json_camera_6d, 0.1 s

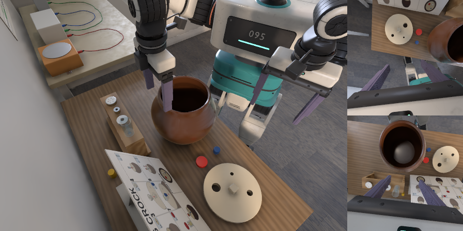R -46 -61 571, 1 60 80, 53 67 -52, 98. L 283 -19 526, 4 58 82, -80 -47 37, 109. Base. Camera 1441, -1 -60 -80
{"right": {"position": [-0.046, -0.061, 0.571], "rotation": [0.849, -0.428, 0.310, 0.528, 0.672, -0.519], "gripper": 0.098}, "left": {"position": [0.283, -0.019, 0.526], "rotation": [-0.595, 0.669, -0.445, -0.803, -0.468, 0.370], "gripper": 0.109}, "base": [0.000, 0.000, 0.000]}

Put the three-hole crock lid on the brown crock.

{"right": {"position": [-0.081, -0.055, 0.586], "rotation": [0.971, -0.199, 0.134, 0.240, 0.771, -0.590], "gripper": 0.068}, "left": {"position": [0.264, 0.033, 0.539], "rotation": [-0.648, 0.651, -0.396, -0.759, -0.512, 0.401], "gripper": 0.069}, "base": [0.000, 0.000, 0.000]}
